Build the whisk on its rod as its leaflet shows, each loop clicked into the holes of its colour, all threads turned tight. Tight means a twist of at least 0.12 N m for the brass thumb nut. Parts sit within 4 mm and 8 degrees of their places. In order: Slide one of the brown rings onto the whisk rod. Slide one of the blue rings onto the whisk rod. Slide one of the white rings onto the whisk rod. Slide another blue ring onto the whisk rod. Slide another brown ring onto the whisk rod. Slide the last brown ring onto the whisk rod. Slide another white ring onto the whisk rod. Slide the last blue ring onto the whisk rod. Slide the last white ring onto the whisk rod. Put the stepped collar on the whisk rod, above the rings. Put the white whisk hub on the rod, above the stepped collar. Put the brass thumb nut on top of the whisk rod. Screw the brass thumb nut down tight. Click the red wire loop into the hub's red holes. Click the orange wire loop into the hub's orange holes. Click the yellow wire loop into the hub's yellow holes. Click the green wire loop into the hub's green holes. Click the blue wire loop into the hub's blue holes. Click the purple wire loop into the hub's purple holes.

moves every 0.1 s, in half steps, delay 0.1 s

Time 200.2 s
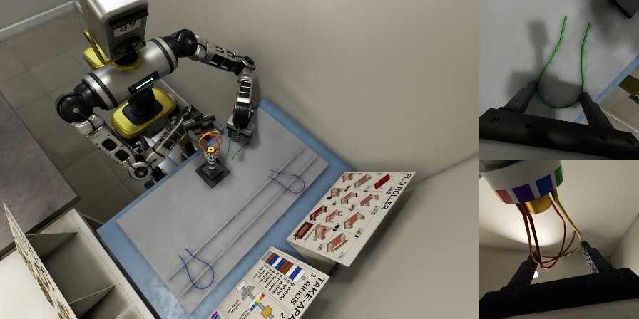C564 R485670355540448424588500547078e414723350 L513744397500600500409500541082e516702468

R502502500504500503500
R502498498
R500496498
R500496500
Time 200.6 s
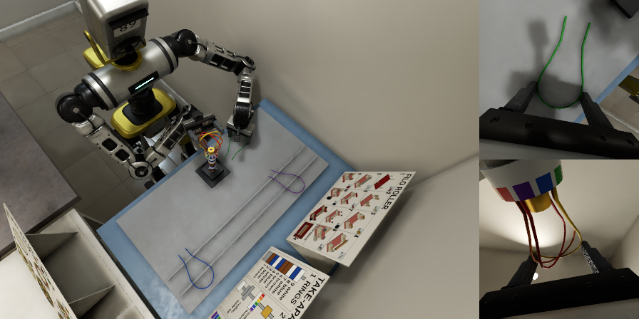C564 R485669355540450423588500547078e415724351 L513744397500600500409500541082e516702468

L500502500
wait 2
R500500500
R500504500500500500522
hold
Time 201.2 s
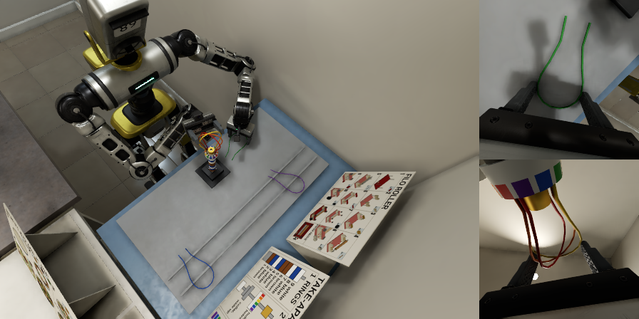C564 R485669355540450424588500547080e415724351 L513744397500600500409500541082e516702468

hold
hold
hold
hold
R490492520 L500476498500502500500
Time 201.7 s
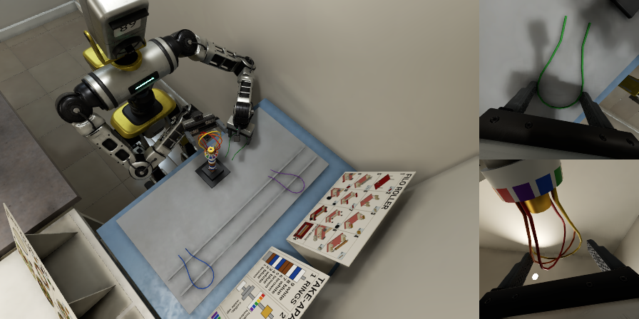C564 R485670355540450423588500547100e415724351 L513744397500600500409500541082e516702468

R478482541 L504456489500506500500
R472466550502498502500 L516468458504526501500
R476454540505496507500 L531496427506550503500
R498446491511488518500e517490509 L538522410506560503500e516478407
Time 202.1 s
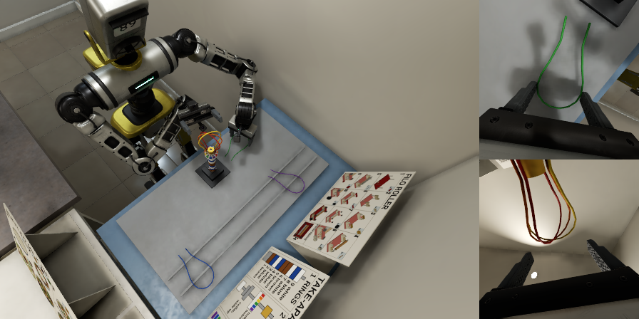C564 R480663364543452423588502548100e417724357 L517738388499600502419498559082e519701457

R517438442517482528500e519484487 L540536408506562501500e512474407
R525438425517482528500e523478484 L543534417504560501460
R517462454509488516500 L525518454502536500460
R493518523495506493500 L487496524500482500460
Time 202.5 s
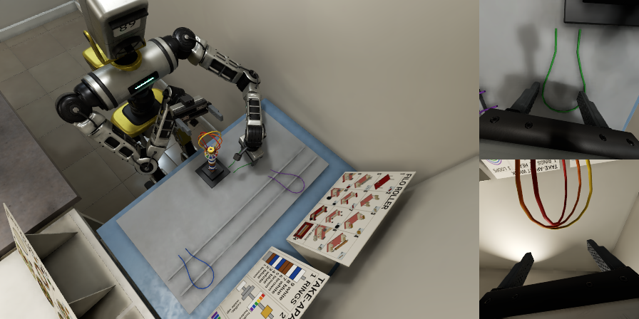C564 R484651352559470425580511559100e421720355 L525743372499600506448495585040e520696440

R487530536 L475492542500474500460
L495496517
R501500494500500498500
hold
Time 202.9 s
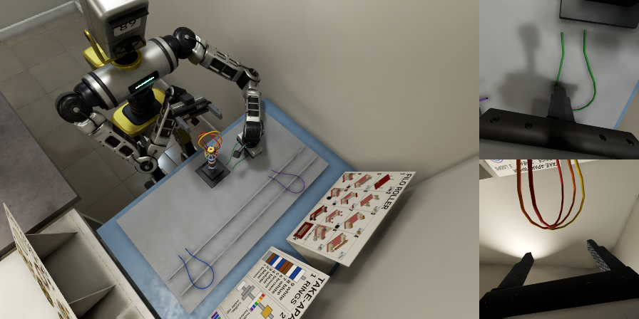C564 R482655357554464424583508555100e419722356 L522742376499600506439495579000e520697445

R496496509498502502500 L497490504500498500540
R487490526497506506500 L490468508498494500540e511482508
R479486524500510510500 L483458513496490499540e517472520
R478484498507510516500 L471466521492486498540e510484531
